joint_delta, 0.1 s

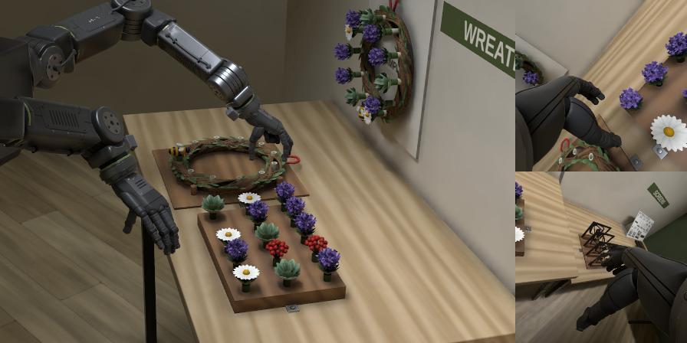R joints 117 23 -117 115 -113 69 -78, 500 -34 207, -1 0 -100, 100 -7 -1, 81, tips 13 -10 103, 18 89 104, 3 90 105, -11 90 102, -24 88 86. L joints -1 97 -18 103 59 -45 61, 464 526 123, 0 0 -100, -87 -50 1, 61, tips 12 -2 105, 20 -76 106, 5 -76 105, -9 -34 56, -18 -33 50. Torso joints 765. Base. Camera 1198 -1110 957, -38 81 -44, 90 43 3

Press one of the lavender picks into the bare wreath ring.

R498500502501498502501500 L659263528452353251464501t500500500i500500500m500500501r500500500l500500500 B500500500
